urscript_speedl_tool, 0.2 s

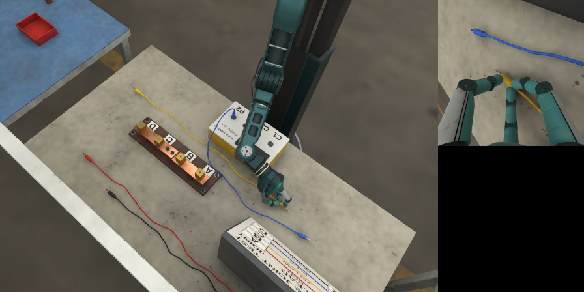R 269 1212 403, 41 83 -37, -63 55 55, 14, tips 0 -25 152, 9 5 150, -9 5 150. Base. Camera 1228, 3 89 46, 100 -4 0

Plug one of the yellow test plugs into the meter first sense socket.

speedl(in_tool([0.000, 0.000, 0.000, 0.00, 0.00, 0.00]), a=5)
rq_move(255)
set_thumb([0.000, 0.000, 0.000])
set_index([0.000, 0.000, 0.000])
set_middle([0.000, 0.000, 0.000])
set_base([0.000, 0.000, 0.00])
